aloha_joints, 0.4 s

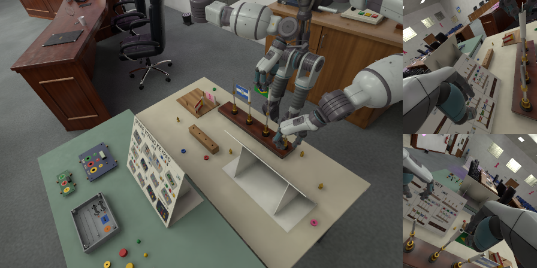R joints 95 5 -98 118 47 -104 114, 479 208 339, 7 -3 -100, 100 -7 7, 0, tips 22 49 153, 34 65 155, 9 67 154. L joints 79 80 -89 100 104 -40 -34, 596 461 240, 1 0 -100, -73 69 -1, 26, tips 21 -35 153, 34 -81 155, 9 -81 154. Torso joints 566. Base. Camera 1160 815 1017, -31 -61 -73, -80 58 -14
[1.379, 1.397, -1.558, 1.752, 1.823, -0.695, -0.601, 0.22, 0.021, -0.035, 0.153, 0.034, -0.081, 0.155, 0.009, -0.081, 0.154, 1.655, 0.088, -1.704, 2.052, 0.827, -1.809, 1.984, 0.00, 0.022, 0.049, 0.153, 0.034, 0.065, 0.155, 0.009, 0.067, 0.154, 0.566, 0.000, 0.000, 0.000]

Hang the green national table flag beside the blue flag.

[1.380, 1.398, -1.557, 1.752, 1.823, -0.695, -0.601, 0.22, 0.021, -0.035, 0.153, 0.034, -0.081, 0.155, 0.009, -0.081, 0.154, 1.633, 0.086, -1.734, 2.042, 0.795, -1.793, 1.994, 0.00, 0.025, 0.060, 0.149, 0.033, 0.059, 0.153, 0.008, 0.064, 0.152, 0.565, 0.000, 0.000, 0.000]
